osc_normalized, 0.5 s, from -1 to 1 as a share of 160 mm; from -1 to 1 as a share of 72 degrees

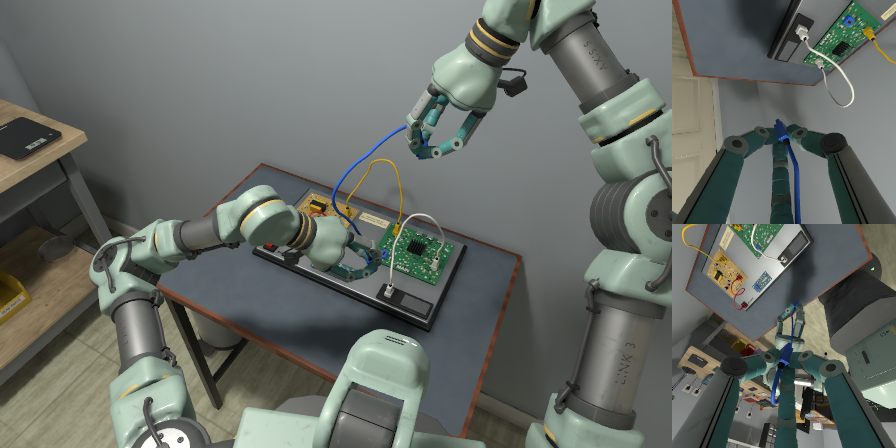R 462 -46 1373, 1 37 -93, -100 3 1, 5, tips 0 -11 147, 6 9 146, -6 8 146. L 441 13 1125, 27 -73 -63, 87 46 -15, 6, tips 0 11 148, 7 -9 147, -6 -9 146. Base. Camera -92 7 1744, 70 9 -71, 14 -99 1

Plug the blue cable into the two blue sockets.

[0.348, 0.118, -0.458, -0.068, 0.002, -0.367, 0.61, 0.000, 0.000, 0.000, 0.000, 0.000, 0.000, 0.000, 0.000, 0.000, 0.370, 0.365, 0.000, 0.096, 0.038, 0.157, 0.62, 0.000, 0.000, 0.000, 0.000, 0.000, 0.000, 0.000, 0.000, 0.000, 0.000, 0.000, 0.000]
